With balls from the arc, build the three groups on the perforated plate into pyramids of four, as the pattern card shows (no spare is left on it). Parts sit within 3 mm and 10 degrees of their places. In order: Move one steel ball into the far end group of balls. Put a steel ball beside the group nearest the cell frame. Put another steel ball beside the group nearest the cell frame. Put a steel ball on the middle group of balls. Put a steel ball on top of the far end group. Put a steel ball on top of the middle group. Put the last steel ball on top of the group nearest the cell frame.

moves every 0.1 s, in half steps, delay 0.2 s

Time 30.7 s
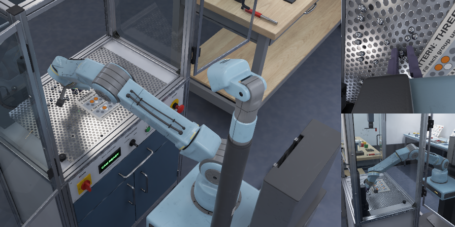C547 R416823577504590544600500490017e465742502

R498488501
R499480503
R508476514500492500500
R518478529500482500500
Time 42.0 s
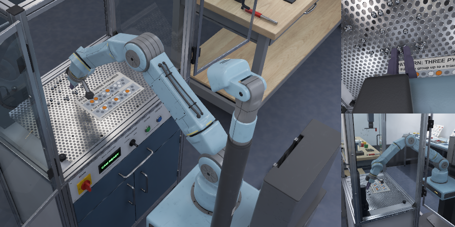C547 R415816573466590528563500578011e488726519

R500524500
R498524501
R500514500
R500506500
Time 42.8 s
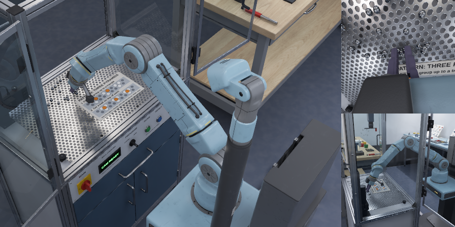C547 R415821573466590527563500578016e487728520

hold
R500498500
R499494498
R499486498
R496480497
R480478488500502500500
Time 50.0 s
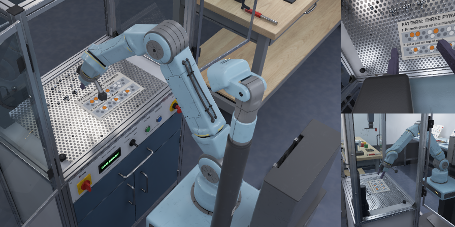C547 R431793550466590528563500578072e504700500

hold
hold
hold
hold
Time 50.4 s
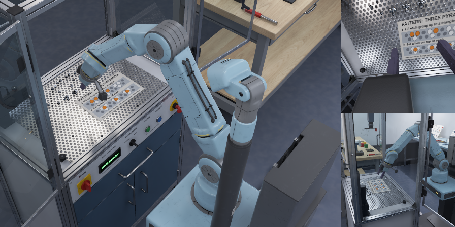C547 R431793550466590528563500578072e504700500

hold
hold
hold
hold
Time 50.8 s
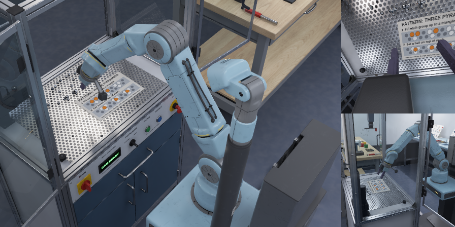C547 R431793550466590528563500578072e504700500

done
